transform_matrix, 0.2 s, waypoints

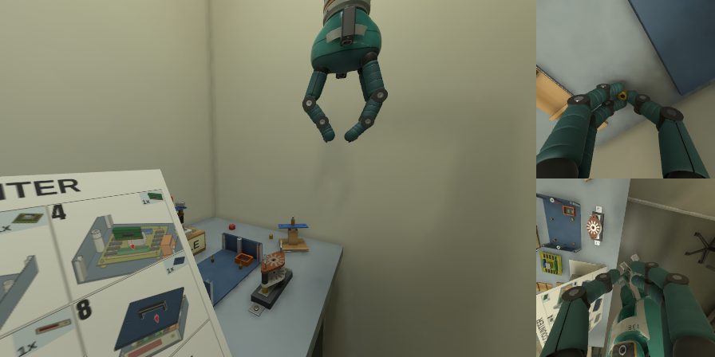R 422 -208 322, 0 0 -100, -55 -83 0, 14, tips 0 -16 146, 12 15 146, -12 15 147. L 517 489 27, 3 4 -100, -5 100 4, 0, tips 0 9 145, 12 -10 147, -12 -5 146. Base. Camera 196 -27 279, 95 -29 -11, -29 -96 0
right matrix: 0.833 -0.554 0.000 0.422 -0.554 -0.833 0.003 -0.208 -0.002 -0.003 -1.000 0.322; gripper: 0.014; thumb: 0.000 -0.016 0.146; index: 0.012 0.015 0.146; middle: -0.012 0.015 0.147
left matrix: -0.998 -0.050 0.028 0.517 -0.049 0.998 0.040 0.489 -0.030 0.039 -0.999 0.027; gripper: 0.000; thumb: 0.000 0.009 0.145; index: 0.012 -0.010 0.147; middle: -0.012 -0.005 0.146
base: 0.000 0.000 0.000

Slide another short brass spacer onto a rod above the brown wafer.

right matrix: 0.833 -0.554 0.001 0.422 -0.554 -0.833 0.004 -0.208 -0.001 -0.003 -1.000 0.322; thumb: 0.000 -0.016 0.145; index: 0.012 0.015 0.147
left matrix: -0.999 -0.035 0.029 0.513 -0.034 0.999 0.038 0.476 -0.031 0.037 -0.999 0.059; thumb: 0.000 0.005 0.143; index: 0.012 -0.004 0.144; middle: -0.012 -0.003 0.145
